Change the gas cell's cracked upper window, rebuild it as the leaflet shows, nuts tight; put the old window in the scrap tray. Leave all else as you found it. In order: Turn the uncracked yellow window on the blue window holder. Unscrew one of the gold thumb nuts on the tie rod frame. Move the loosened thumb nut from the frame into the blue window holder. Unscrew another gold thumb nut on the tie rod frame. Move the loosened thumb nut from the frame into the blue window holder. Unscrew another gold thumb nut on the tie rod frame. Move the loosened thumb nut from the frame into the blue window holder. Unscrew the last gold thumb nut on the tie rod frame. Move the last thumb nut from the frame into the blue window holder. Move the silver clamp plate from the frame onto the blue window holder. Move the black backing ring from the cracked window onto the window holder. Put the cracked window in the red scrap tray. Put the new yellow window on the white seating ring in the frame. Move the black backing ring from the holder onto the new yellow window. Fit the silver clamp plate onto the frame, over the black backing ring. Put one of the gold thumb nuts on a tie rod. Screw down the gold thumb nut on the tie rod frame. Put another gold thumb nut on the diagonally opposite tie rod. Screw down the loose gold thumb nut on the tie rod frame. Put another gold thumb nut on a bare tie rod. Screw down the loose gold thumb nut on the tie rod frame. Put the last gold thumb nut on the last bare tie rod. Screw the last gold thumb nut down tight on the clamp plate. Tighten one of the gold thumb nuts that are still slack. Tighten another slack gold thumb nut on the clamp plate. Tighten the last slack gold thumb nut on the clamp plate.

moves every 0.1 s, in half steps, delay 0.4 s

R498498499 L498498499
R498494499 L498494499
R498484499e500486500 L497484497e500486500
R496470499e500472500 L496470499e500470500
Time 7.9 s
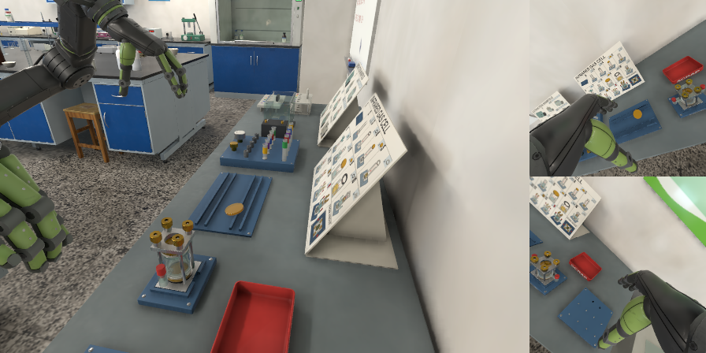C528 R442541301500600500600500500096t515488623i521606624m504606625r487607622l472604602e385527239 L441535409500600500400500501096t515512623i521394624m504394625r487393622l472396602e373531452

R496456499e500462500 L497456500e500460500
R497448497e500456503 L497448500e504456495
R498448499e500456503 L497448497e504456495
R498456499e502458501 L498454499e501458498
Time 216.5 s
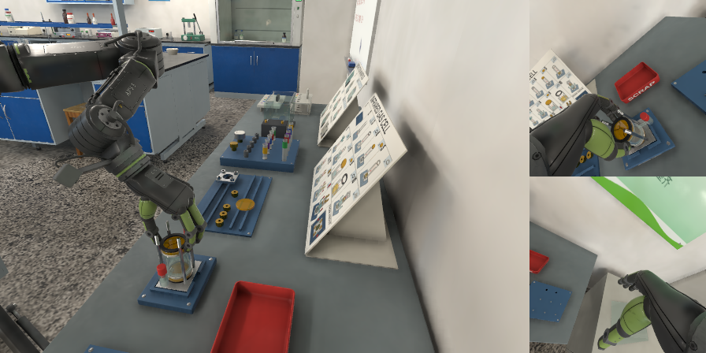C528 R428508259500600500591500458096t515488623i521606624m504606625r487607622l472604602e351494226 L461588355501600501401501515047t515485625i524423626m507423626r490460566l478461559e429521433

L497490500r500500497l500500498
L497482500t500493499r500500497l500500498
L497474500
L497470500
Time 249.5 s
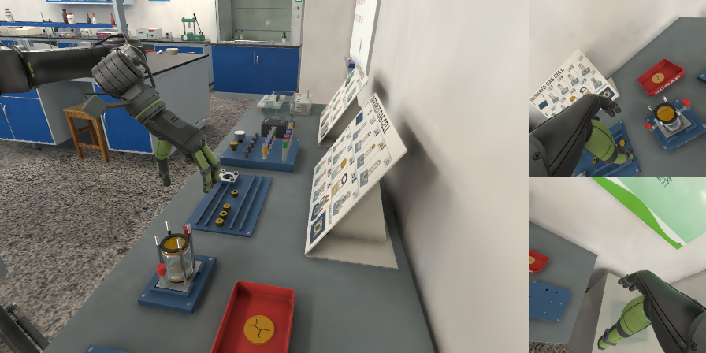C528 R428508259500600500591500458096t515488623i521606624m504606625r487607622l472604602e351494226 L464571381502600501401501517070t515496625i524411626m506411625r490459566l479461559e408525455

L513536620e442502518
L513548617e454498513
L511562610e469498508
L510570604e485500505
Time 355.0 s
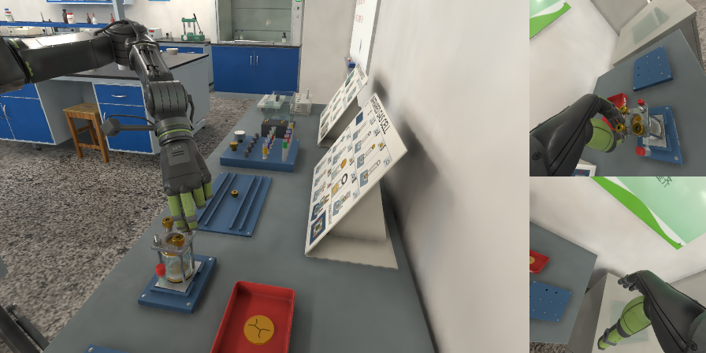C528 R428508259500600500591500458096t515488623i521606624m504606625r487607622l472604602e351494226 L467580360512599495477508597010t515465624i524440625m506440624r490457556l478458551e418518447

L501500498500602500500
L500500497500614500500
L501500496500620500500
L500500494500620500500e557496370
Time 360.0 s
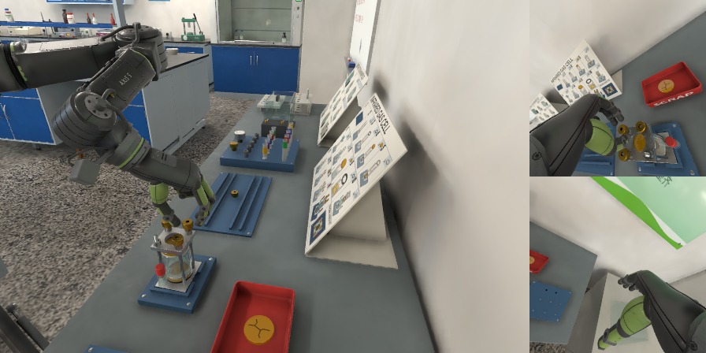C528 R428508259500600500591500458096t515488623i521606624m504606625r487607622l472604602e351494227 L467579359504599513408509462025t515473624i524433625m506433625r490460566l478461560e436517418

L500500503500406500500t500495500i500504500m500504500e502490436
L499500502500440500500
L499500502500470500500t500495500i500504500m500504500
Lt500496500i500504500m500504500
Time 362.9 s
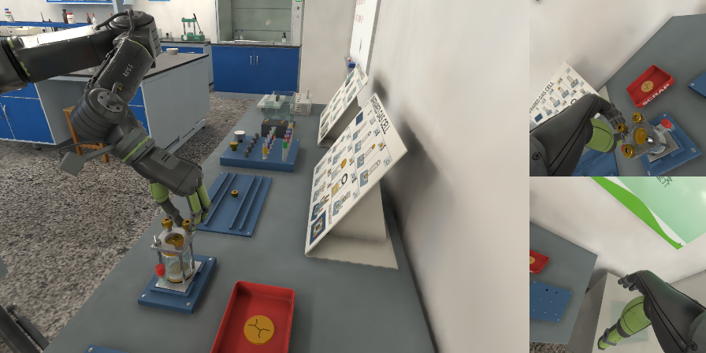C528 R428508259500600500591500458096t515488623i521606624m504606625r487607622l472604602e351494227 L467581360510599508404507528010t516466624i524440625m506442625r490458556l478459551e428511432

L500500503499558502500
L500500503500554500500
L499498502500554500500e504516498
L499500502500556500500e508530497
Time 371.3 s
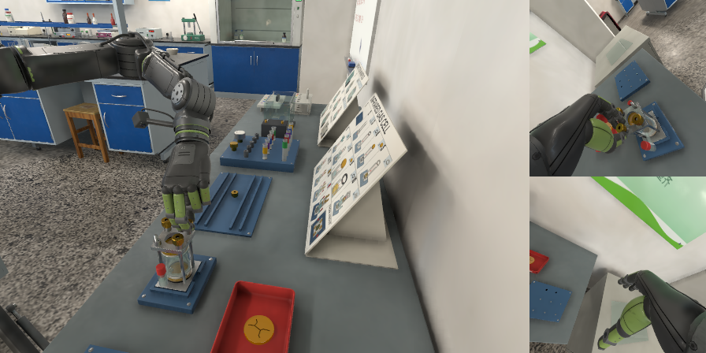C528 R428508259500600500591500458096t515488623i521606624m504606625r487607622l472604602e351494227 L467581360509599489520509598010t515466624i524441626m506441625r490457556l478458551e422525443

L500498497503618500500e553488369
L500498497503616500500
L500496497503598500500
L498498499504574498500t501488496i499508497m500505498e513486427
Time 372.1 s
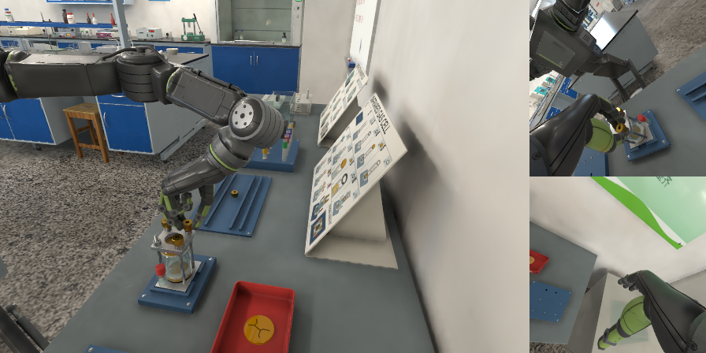C528 R428508259500600500591500458096t515488623i521606624m504606625r487607622l472604602e351494227 L468581359489599489598509481010t515466624i524441626m506441625r490457556l478458551e441525402

Lt500506500i499493500m500493500r500500503l501502502
Lt500504500i500495500r500501504l501503504
Li500498500m500497500r500502507l500501504
L497498500500496500500r500501504l500501503
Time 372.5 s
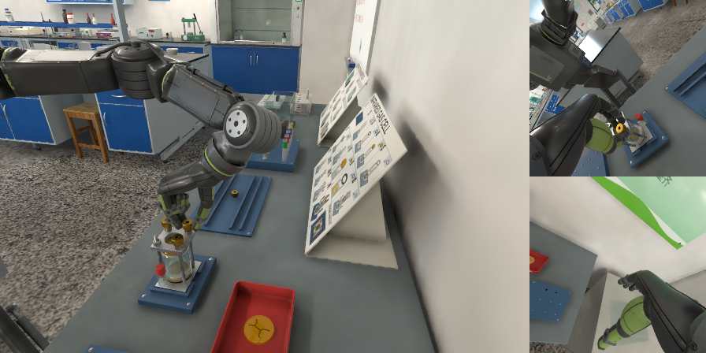C528 R428508259500600500591500458096t515488623i521606624m504606625r487607622l472604602e350494227 L467581359489599491596509473017t515470625i524438626m506438625r490457556l478458551e441523400

L496494502500478500500r499500503
L496492505500454500500r500500502l500500502
L496492505500424500500r500500502l500500502
Re502500501 L496492505500400500500r500500502e478498592
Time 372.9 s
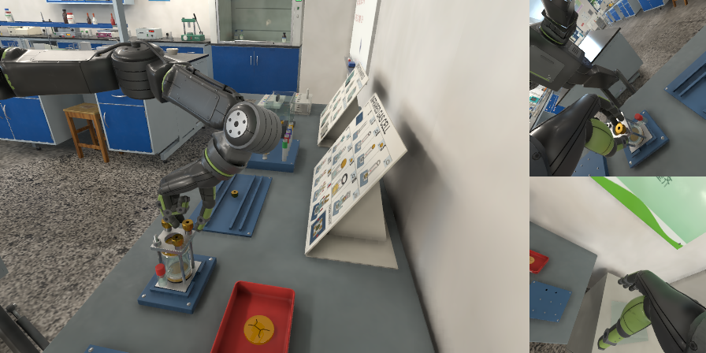C528 R428508259500600500591500458096t515488623i521606624m504606625r487607622l472604602e351494227 L468581359489599491596509474026t515474625i524433626m506433625r490459562l478460555e441523400

L496492505500390500500l500500502e467496609
L495494503498388499500r500501501e453494613
L494496500498388499500r500501501
L493498499497390500500l501500501
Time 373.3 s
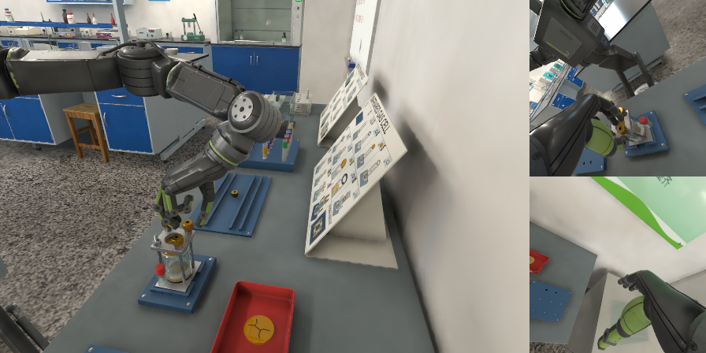C528 R428508259500600500591500458096t515488623i521606624m504606625r487607622l472604602e350494227 L467580360495599488596509527026t515474625i524433626m506433625r490459565l478461557e438524414

L494494498497400500500
Re500500500 L496496499498412499500e453484557
L497498497500420497500
L495496496498430499500
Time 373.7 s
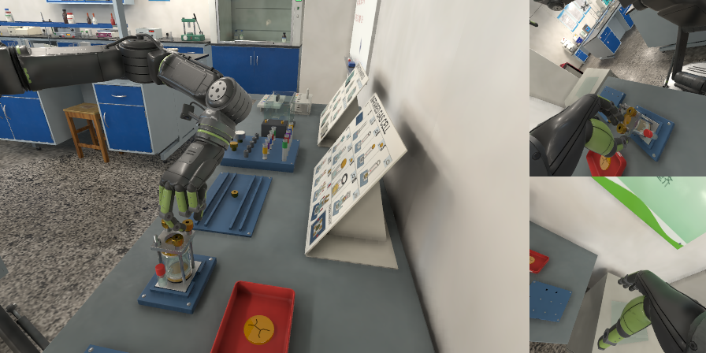C528 R428508259500600500591500458096t515488623i521606624m504606625r487607622l472604602e350494227 L467579360506599488544508589026t515474625i524433626m506433625r490460566l478461559e426523437

L494496498498438499500
L496498499500442500500
L497498497500442500500e498486499
L497496497500442500500
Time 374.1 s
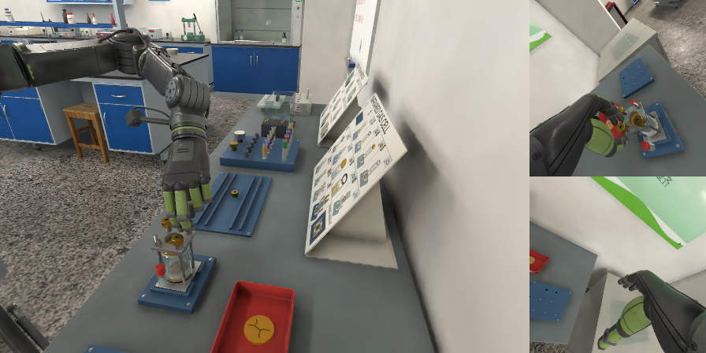C528 R428508259500600500591500458096t515488623i521606624m504606625r487607622l472604602e350494227 L467579360512599494485508599026t515474625i524433626m506433625r490460566l479461559e417520447

L497496497500442500500
L497498497500440500500
L498498496498430499500
L500496494500418497500
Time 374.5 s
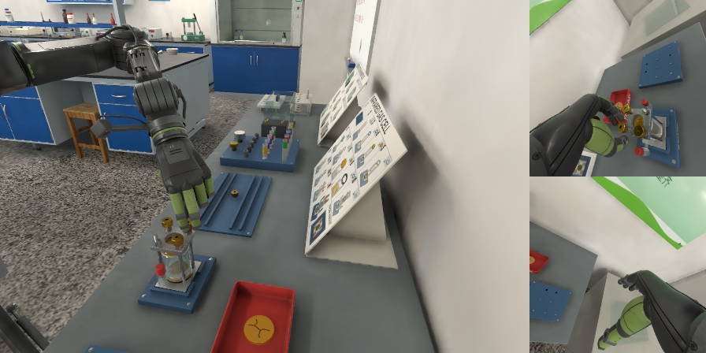C528 R428508259500600500591500458096t515488623i521606624m504606625r487607622l472604602e351494227 L467579360513599499445508583026t515474625i524433626m506433625r490460566l479461559e416519448

L500496494501410498500e558478423
L500498494500400500500
L501498496500392500500
L500498497502388501500e555492375
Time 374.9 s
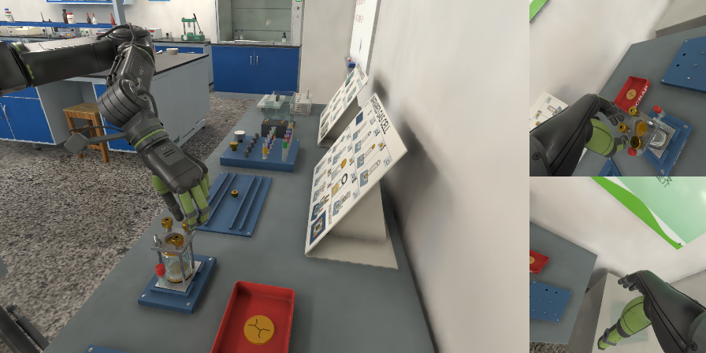C528 R428508259500600500591500458096t515488623i521606624m504606625r487607622l472604602e351494227 L467580360512599506411508544026t515474625i524433626m506433625r490460566l479461559e422518441

L498498499503388503500e541484382
L497502497503388503500e527466383
L497502500502388501500e515462391
L500500500503388500500e506472407
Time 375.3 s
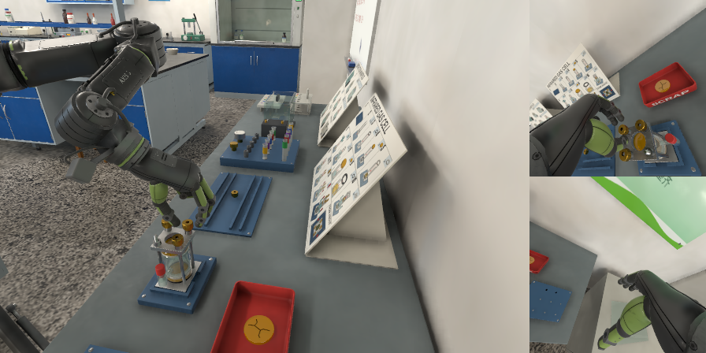C528 R428508259500600500591500458096t515488623i521606624m504606625r487607622l472604602e351494227 L467579359506599511403508478026t515474625i524433626m506433625r490460566l479461559e433515426

L502502501502398501500t500494500i500506500m500504500e503492429
L500500500500430500500
L499502502500462500500i500506500m500504500
L497500503500484500500t500495500i500506500m500505500
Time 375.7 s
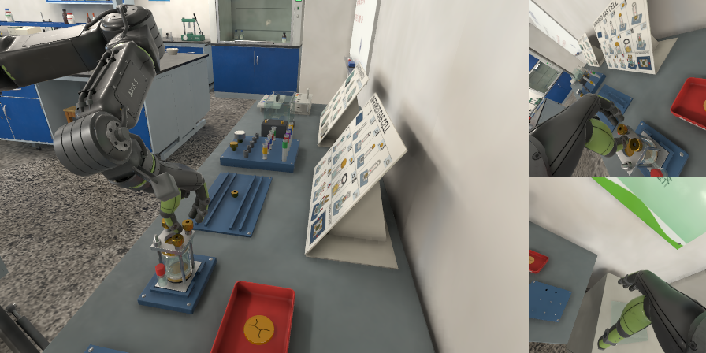C528 R428508259500600500591500458096t515488623i521606624m504606625r487607622l472604602e350494227 L467580359493599512461509408026t515474625i524433626m506433625r490460566l479461559e439508398

Lt500500499
Li499502499m500505500
Lt500496499i499504499m500500499
L497498500500510500500t501488498i499506498m500502499r500500498l500500499
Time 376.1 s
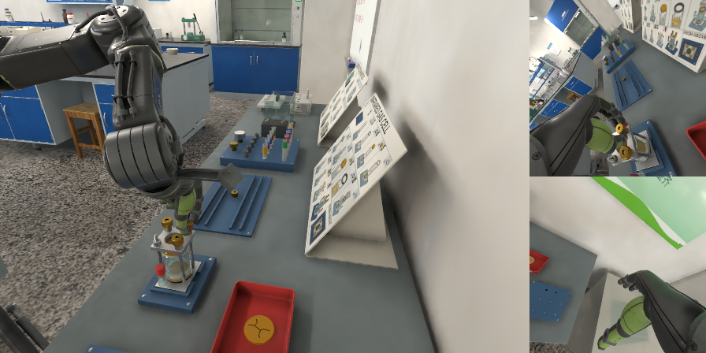C528 R428508259500600500591500458096t515488623i521606624m504606625r487607622l472604602e350494227 L467581359490599509495509400015t515469625i524439626m506437625r490460566l479461559e440509392

L497498500500534500500t501482495i498509497m500505497r500500497l500500497
L497498500500562500500i498509497e494478519
L496498502500590500500i498510497m499506498r500500497l501499497
L495498503500608500500t501483494m499507497r500500497
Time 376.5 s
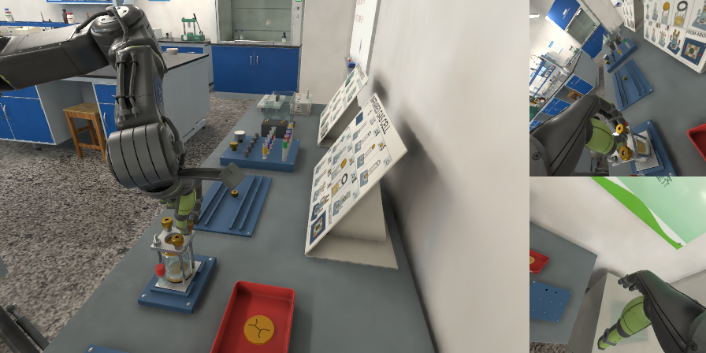C528 R428508259500600500591500458096t515488623i521606624m504606625r487607622l472604602e350494227 L467581359490599510493509401013t515468624i524441626m506440625r490460566l479461559e440509393

L495498503500616500500i498510496l501499498e483476578
L495500503500616500500r500500497l500500498e480506602
L496498505499616502500l500500498e471538631
L496498505499616502500m500507497r500499497l500500498e456554642
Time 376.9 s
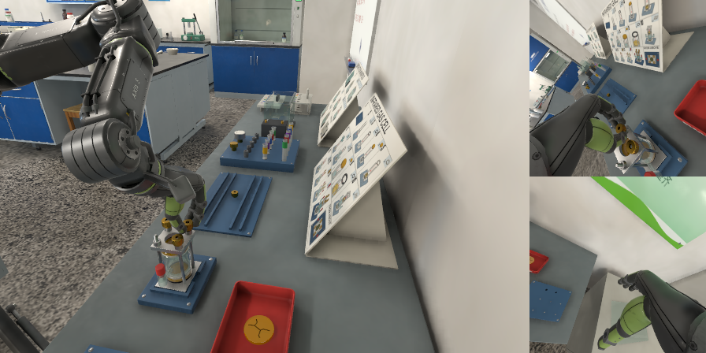C528 R428508258500600500591500458096t515488623i521606624m504606625r487607622l472604602e350494227 L467581359497599514436509424010t515466624i524442626m506441625r490460562l479460556e438504401

L498498506498614499500
L498498506498608499500l500499498
L498496506498592499500r500499499
L499498504498574499500
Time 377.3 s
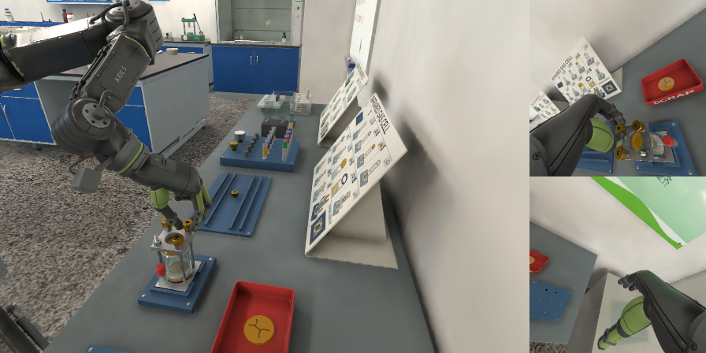C528 R428508259500600500591500458096t515488623i521606624m504606625r487607622l472604602e350494227 L467581359507599511400507501010t515466624i524442626m506441625r490460559l479460553e431509427

L500498503500566500500
L500498503499562502500r499499499
L502498504497558500500
L500498503497554500500
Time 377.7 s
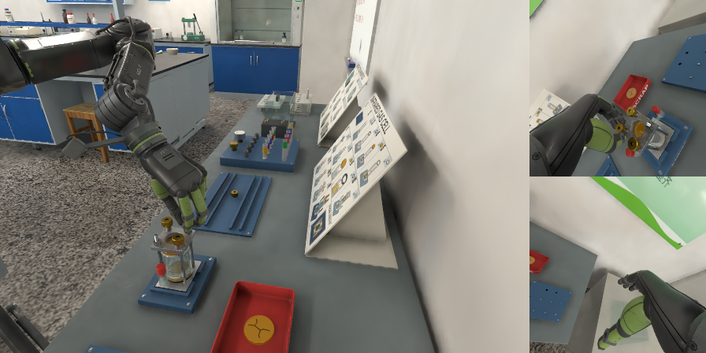C528 R428508259500600500591500458096t515488623i521606624m504606625r487607622l472604602e350494227 L467581360513599504425508565010t515466624i524442626m506440625r490459557l478459551e419515445

L500498503500554500500e505516497
L502498501500556500500e511528494
L502498501500564500500e519532484
L502496501500570500500e528534474
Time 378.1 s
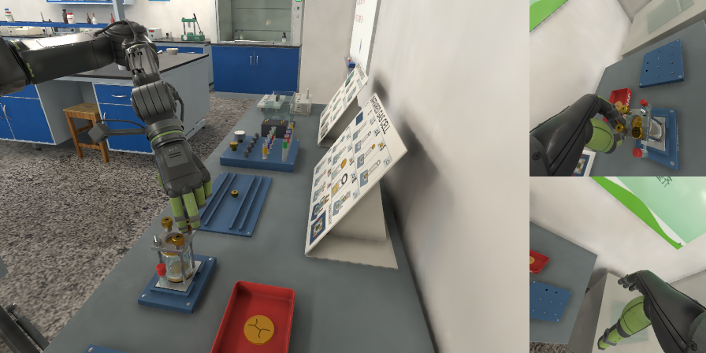C528 R428508259500600500591500458096t515488623i521606624m504606625r487607622l472604602e350494227 L467581360513599497461508592010t515466624i524442626m506440625r490458556l478458551e416516448

Re503502500 L502496501498574499500e534536463
L503498500500590500500
L501498498500608500500
L501498498500616500500
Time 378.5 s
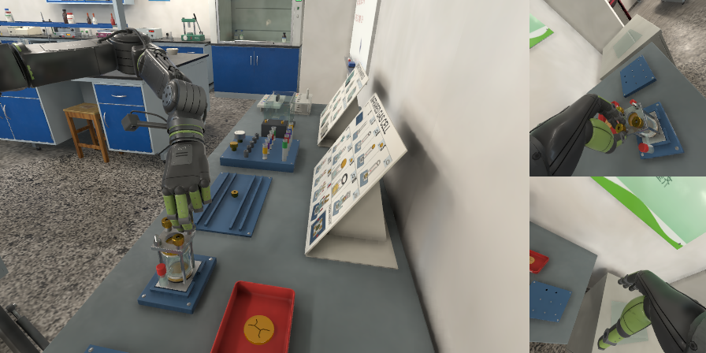C528 R428508259500600500591500458096t515488623i521606624m504606625r487607622l472604602e350494227 L467581360510599491506508599010t515466624i524442626m506440625r490458556l478458551e420523445

L501498496500618500500e563502375
L501498496503618500500
L498496496503616500500e538490374
L498496496503598500500
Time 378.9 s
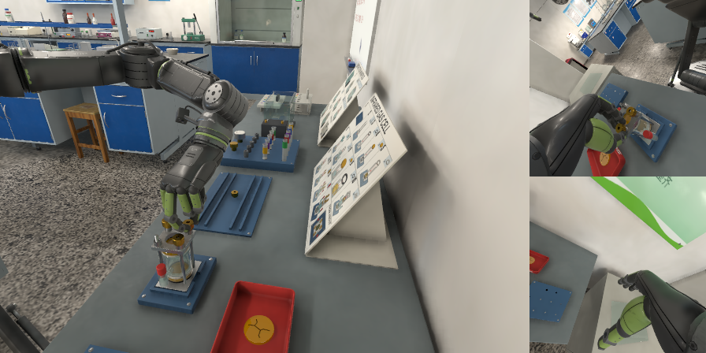C528 R428508259500600500591500458096t515488623i521606624m504606625r487607622l472604602e351494227 L467581360503599486565509575010t515466624i524442626m506440625r490458556l478458551e428527434

Re502498501 L497496497503574500500t500488496i498508497m500506497r500499499e513484424
L496496499503544500500t500496499i499503499m500502499r500499500
L497496500503518500500t500501500i500499500m500499500r500501500
Lt500503500i500497500m500496500r500501500
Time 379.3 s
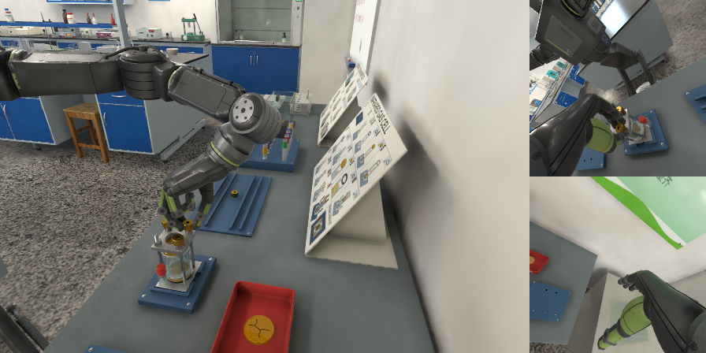C528 R428508259500600500591500458096t515488623i521606624m504606625r487607622l472604602e351494227 L468581359490599488599509493010t515466624i524442626m506440625r490458556l478458551e440526405

Lt500504500i500495500m500495500
L497498500501500498500t500506500i500492500m500493500r500500503l500500503
Lt500504500m500496501r500501504l500501503
Lt500502500i499497500r500501508l501502506
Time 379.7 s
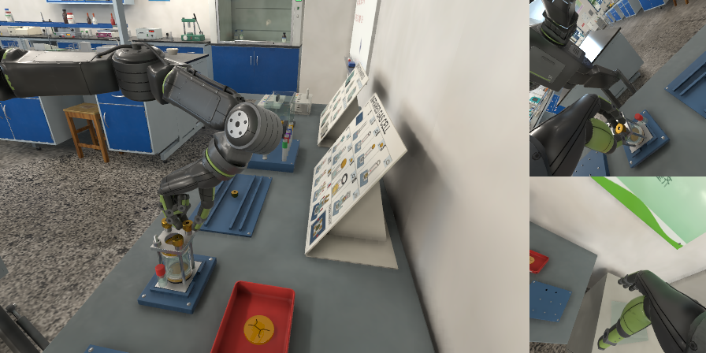C528 R428508259500600500591500458096t515488623i521606624m504606625r487607622l472604602e350494227 L468581359488599491596509473014t515469624i525440626m506439625r490458556l478458551e441524400

L497496503500496500500
Re504502501 L497494503500478500500l500500503e498496511
L497494503500452500500r500500502l500500502
L496492505500424500500
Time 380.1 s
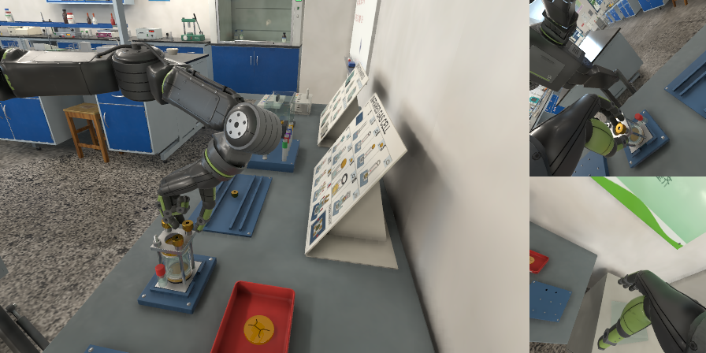C528 R428508259500600500591500458096t515488623i521606624m504606625r487607622l472604602e350494227 L468581359488599491596509473026t515473624i524432626m506433626r490459561l478460555e441524400

Re502500501 L495492506500402500500e478498592
L493492505500390500500l500500501e467492609
L493494502500388500500e454500614
L494496500498388499500
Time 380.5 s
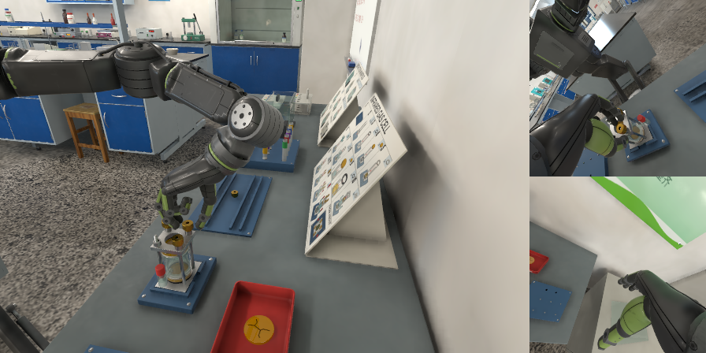C528 R428508259500600500591500458096t515488623i521606624m504606625r487607622l472604602e350494227 L468580359492599488599509507026t515474624i523433626m506433626r490460565l478460559e440524408

Re503504500 L494498500498390499500e441494599
L494496498497400500500
L494496498497410500500
L496498499498418499500e461484543
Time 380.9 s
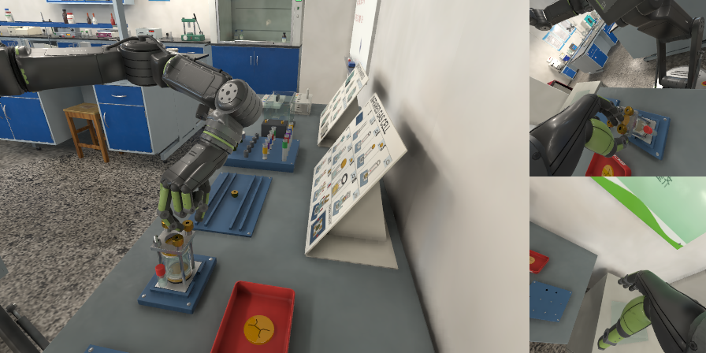C528 R428508259500600500591500458096t515488623i521606624m504606625r487607622l472604602e350494227 L468580360503599488562508578026t515474624i523433626m506433626r490460566l478460559e430523432

L497498497500430497500
L495496496498440499500
L494498498500442500500
L494498498500442500500
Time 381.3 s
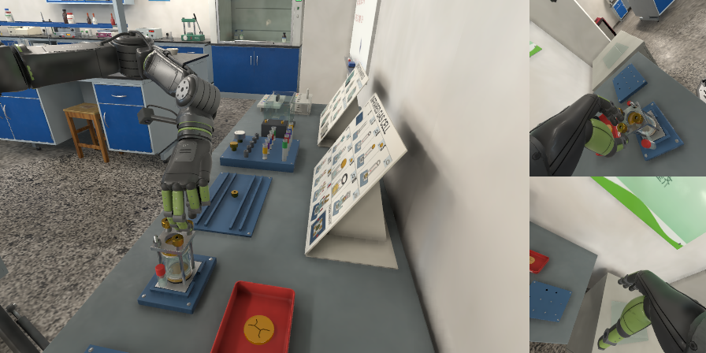C528 R428508259500600500591500458096t515488623i521606624m504606625r487607622l472604602e351494227 L467580360510599492497508600026t515474624i523433626m506433626r490460566l478460559e419521446

L497496497500442500500
L497496497500440500500
L498496496498440499500e520490477
L498498496498432499500
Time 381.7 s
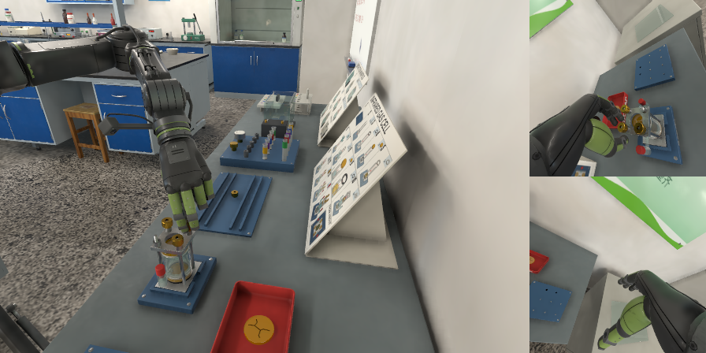C528 R428508259500600500591500458096t515488623i521606624m504606625r487607622l472604602e351494227 L467580360513599498454508589026t515474624i523433626m506433626r490460566l478460559e416519448

L498496496501420498500
L500498494500410500500
L500498494500398500500e565480400
L501498496502390501500
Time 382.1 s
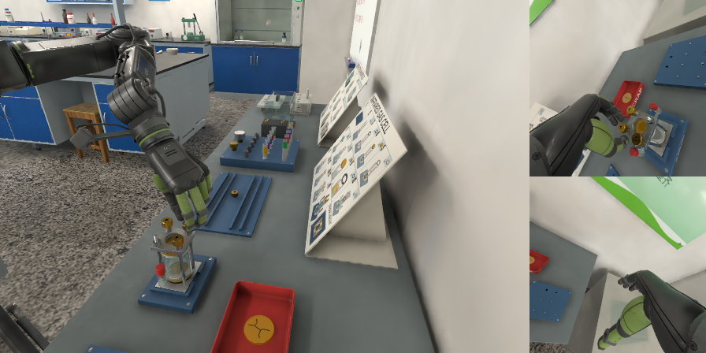C528 R428508259500600500591500458096t515488623i521606624m504606625r487607622l472604602e351494227 L467580360513599504419508558026t515474624i523433626m506433626r490460566l478460559e420518444

L500496497503388500500e555490375
L497500497503388500500e541492385
L497502497502388501500e527474386
L498502499502388501500e515460388
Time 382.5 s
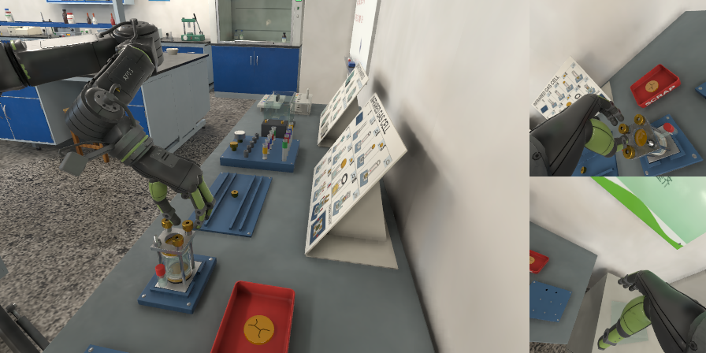C528 R428508259500600500591500458096t515488623i521606624m504606625r487607622l472604602e351494227 L467579359507599511401508488026t515474624i523433626m506433626r490460566l478460559e433515425

L500500500502386501500e507470403
L500502500500398503500t500495500i500506500m501506500e503490429
L499502502500430500500
L499502502500462500500t500495500i500506500m500506500
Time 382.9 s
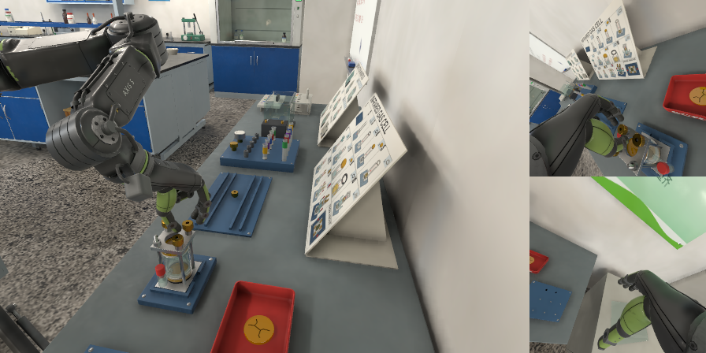C528 R428508259500600500591500458096t515488623i521606624m504606625r487607622l472604602e351494227 L467580359498599513434508425026t515474624i523433626m506433626r490460566l478460559e439512408

Lt500496500i500506500m500506500
Lt500496500i500505500
L497498500500500500500t500496499i500503499m500502499
Lt501489497i499504498m499504497r500500498l501500498
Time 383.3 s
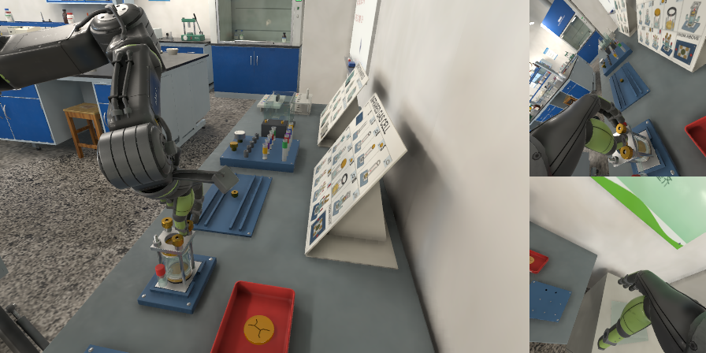C528 R428508259500600500591500458096t515488623i521606624m504606625r487607622l472604602e351494227 L467581359490599509494509401016t515469624i523439626m507439626r490460566l478460559e440509392

L497498500500508500500t501483494i498507497m499507496r500500497
L497498500500534500500i498508497m499508496l501500497
L496498502500562500500t501483494i498510496m500509496r500500497e494478519
L496498502500590500500r500500497l501500498
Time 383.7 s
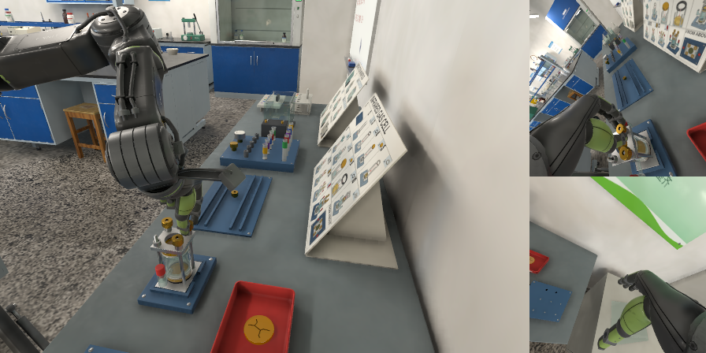C528 R428508259500600500591500458096t515488623i521606624m504606625r487607622l472604602e350494227 L467581359489599509496509400012t515468625i524441626m506441626r490460565l478460559e440510392

L496496502500608500500i499510497l500500498
L495496503500616500500r500500497l500500498e483476578
L495498503500616500500e480506602
L495498503500616500500r500499497l500499498e472538627
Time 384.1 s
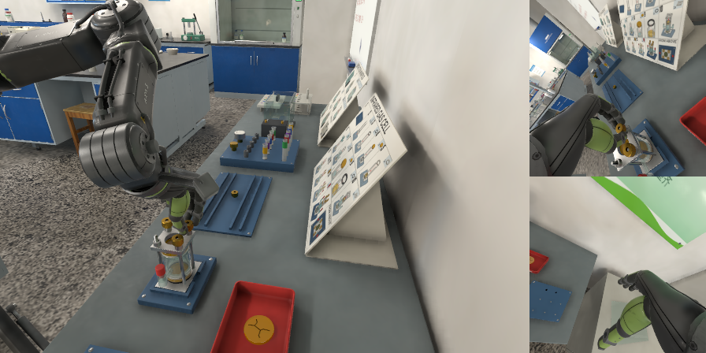C528 R428508259500600500591500458096t515488623i521606624m504606625r487607622l472604602e350494227 L467581359494599513453509412010t515467624i523441625m506441625r490460561l479460556e439506397

L496498505497616500500e456548636
L496498505497612500500
L498498506498606499500r500499499l500499498
L499498504498590499500
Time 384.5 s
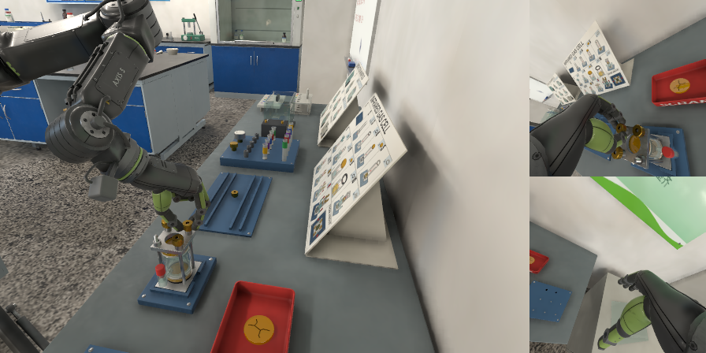C528 R428508259500600500591500458096t515488623i521606624m504606625r487607622l472604602e351494227 L467581359506599513402508480010t516466624i524441626m506441625r490460559l479460554e434507419

L499498504500574500500
L499498504499568502500r499499499
L500498503499562502500
L500498503499556502500
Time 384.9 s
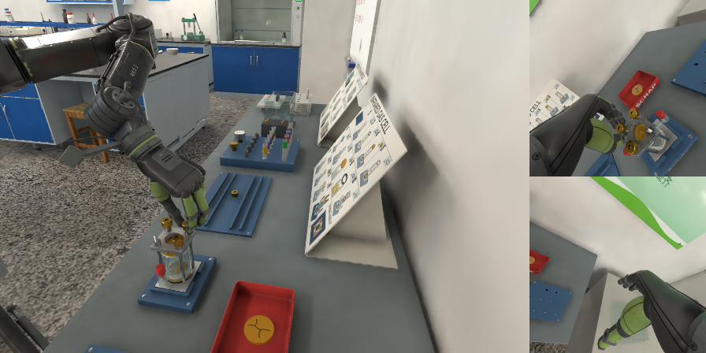C528 R428508259500600500591500458096t515488623i521606624m504606625r487607622l472604602e351494227 L467581360513599505417508555010t516466624i524441626m506441625r490458557l478459551e421514442

L500498503500554500500e498514506
L500498503498554499500
L500498503498554499500e509524492
L500498500500562500500e517534486
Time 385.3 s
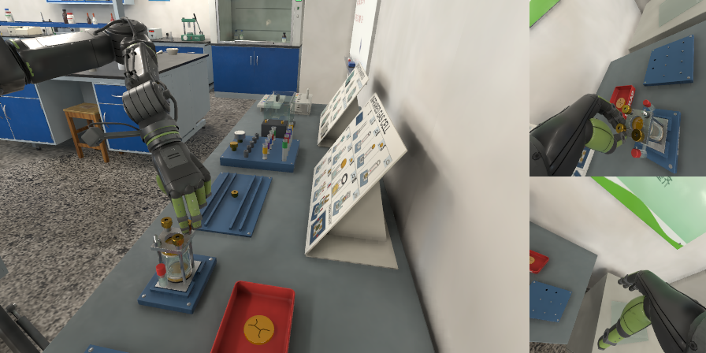C528 R428508259500600500591500458096t515488623i521606624m504606625r487607622l472604602e351494227 L467581360513599499447508584010t516466624i524441626m506441625r490458556l478458551e417515447

L500496500500570500500e528538474
Re503500500 L500496500500574500500e534536463
L503498500500588500500
L503498500500606500500
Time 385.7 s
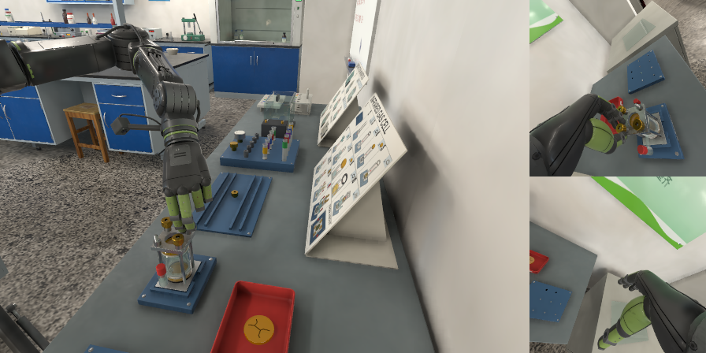C528 R428508259500600500591500458096t515488623i521606624m504606625r487607622l472604602e351494227 L467581360511599493491508599010t516466624i524441626m506441625r490458556l478458551e418521446

L501498498500618500500
L500498497500620500500e562504376
L500498497501618498500e553488371
L500496497504616498500
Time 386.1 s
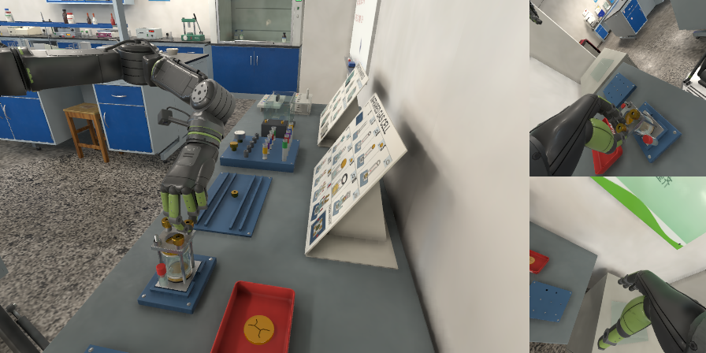C528 R428508259500600500591500458096t515488623i521606624m504606625r487607622l472604602e351494227 L468581360505599486554509583010t516466624i524441626m506441625r490458556l478458551e428527435

L498496499504598498500
L497498497503576500500t500487496i498509497m500506498e514488425
L498498499503548500500t500495499i499503499m500502499
Re501502498 Lt500501500i500499500m500499500e504486471
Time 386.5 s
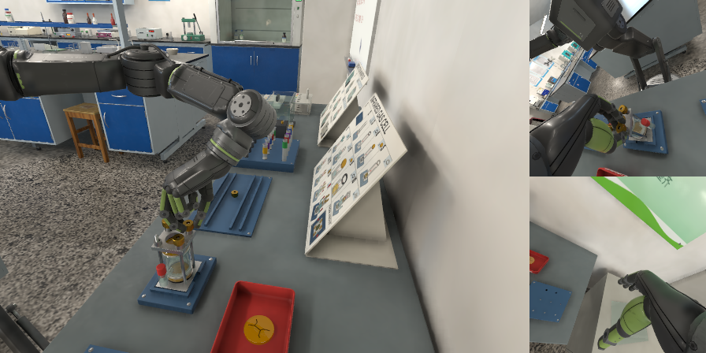C528 R428508259500600500591500458096t515488623i521606624m504606625r487607622l472604602e351495227 L468581359493599486599509511010t516466624i524441626m506441625r490458556l478458551e439526409

L496498502504506498500t500503500i500497500m500497500
Lt500505500i500495500m500495500
Lt499507500i500492500m500493500r500502503l500501501
L499498502t499504500i500495500r500502506l501502505
